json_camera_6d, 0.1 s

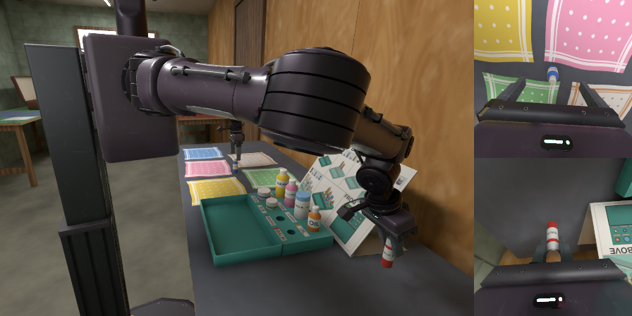R 367 209 563, 37 86 36, -18 -31 93, 22. L -8 -17 1280, -1 95 32, -26 -31 91, 110. Base. Camera 493, 1 -95 -32
{"right": {"position": [0.367, 0.209, 0.563], "rotation": [-0.910, 0.413, -0.041, -0.182, -0.310, 0.933], "gripper": 0.022}, "left": {"position": [-0.008, -0.017, 1.280], "rotation": [-0.965, 0.071, -0.253, -0.262, -0.308, 0.915], "gripper": 0.110}, "base": [0.000, 0.000, 0.000]}

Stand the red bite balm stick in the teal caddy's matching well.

{"right": {"position": [0.321, 0.204, 0.562], "rotation": [-0.911, 0.411, -0.042, -0.184, -0.312, 0.932], "gripper": 0.020}, "left": {"position": [-0.008, -0.017, 1.280], "rotation": [-0.965, 0.071, -0.252, -0.262, -0.308, 0.915], "gripper": 0.110}, "base": [0.000, 0.000, 0.000]}
